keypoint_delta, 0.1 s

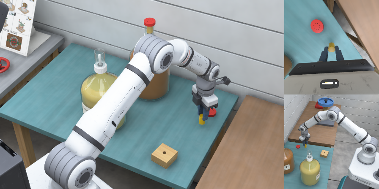R 222 1288 1322, 0 100 0, 46 0 -89, 23. Camera 1353, -1 67 75, 100 1 0

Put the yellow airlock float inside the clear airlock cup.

R476459503502501496498501504
